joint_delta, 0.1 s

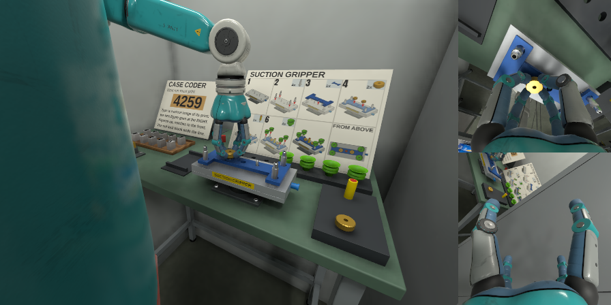R joints 18 35 20 121 101 -78 48, 419 -252 300, 39 91 -17, 91 -36 20, 126, tips 0 -73 123, 72 0 123, 0 72 123, -72 0 123. L joints 48 96 -61 127 -91 72 63, 326 412 91, -1 0 -100, 94 33 -1, 21, tips 0 16 123, 17 0 123, 0 -18 122, -18 0 123. Torso joints 507. Base. Head 59 23. Camera 124 80 257, 47 79 -40, 86 -52 0

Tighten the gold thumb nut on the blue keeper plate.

R500500501501501500500500 L495500506500504504223485t500487493i480500489m500518491r519500490 B500500500
